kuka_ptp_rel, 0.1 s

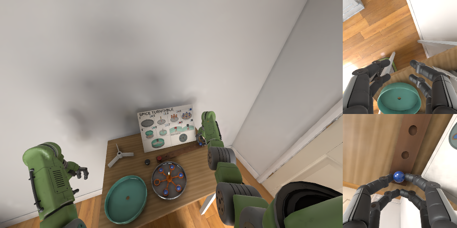R joints 18 37 27 29 143 113 98, 630 -371 25, 0 0 -100, 89 45 0, 19, tips 18 -19 146, 18 16 146, -18 5 142, -18 -6 141. L joints 28 -15 83 46 118 150 -110, 450 396 119, -1 0 -100, 94 -34 0, 42, tips 19 29 146, 18 -29 146, -18 -29 146, -18 29 146. Torso joints 740. Base. Camera 119 -18 750, 77 -16 -61, -20 -98 0

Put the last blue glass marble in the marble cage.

R: PTP_REL {A1 -0.52, A2 -2.16, A3 3.25, A4 1.01, A5 -1.73, A6 3.12, A7 -1.20}
R: GRIP(4.6)
R: SET_thumb({thumb_x 0.0, thumb_y -2.8, thumb_z 1.5})
R: SET_index({index_x 0.0, index_y 3.4, index_z 2.0})
R: SET_middle({middle_x 0.0, middle_y 3.1, middle_z 2.1})
R: SET_ring({ring_x 0.0, ring_y -3.5, ring_z 2.1})
L: GRIP(42.5)
